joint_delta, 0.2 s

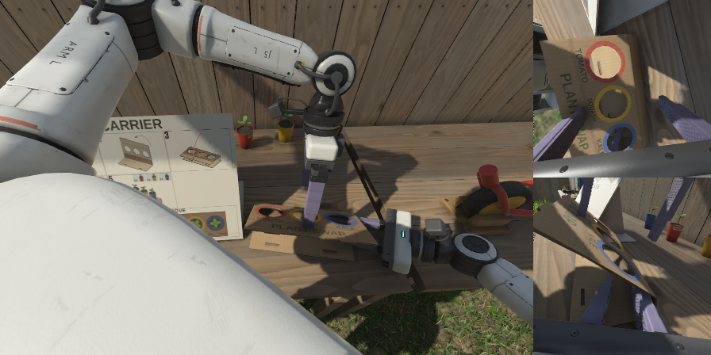R joints 57 33 -84 82 141 -47 86, 425 57 838, -17 93 -33, 98 18 0, 34. L joints 109 35 -112 102 -62 77 -3, 399 126 925, -21 -12 -97, 85 46 -25, 128. Torso joints 337. Base. Head 36 49. Camera 130 45 1303, 53 39 -75, 59 -81 0

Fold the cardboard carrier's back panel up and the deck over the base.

R506488485478482507511501 L485495491519480476516501 T499 B500500500 E500500
